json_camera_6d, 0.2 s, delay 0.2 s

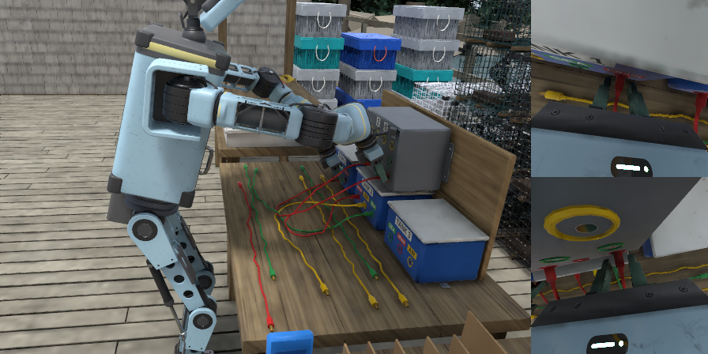R 378 -5 1441, 46 80 39, 14 37 -92, 30. L 307 5 1800, 45 79 41, 14 38 -91, 30. Base. Camera 738, 3 -92 -38
{"right": {"position": [0.378, -0.005, 1.441], "rotation": [0.878, -0.475, -0.058, 0.141, 0.373, -0.917], "gripper": 0.030}, "left": {"position": [0.307, 0.005, 1.800], "rotation": [0.881, -0.470, -0.058, 0.145, 0.384, -0.912], "gripper": 0.030}, "base": [0.000, 0.000, 0.000]}

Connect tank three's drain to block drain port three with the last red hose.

{"right": {"position": [0.347, -0.021, 1.415], "rotation": [0.877, -0.476, -0.060, 0.140, 0.373, -0.917], "gripper": 0.030}, "left": {"position": [0.274, -0.021, 1.785], "rotation": [0.880, -0.472, -0.055, 0.149, 0.384, -0.911], "gripper": 0.030}, "base": [0.000, 0.000, 0.000]}
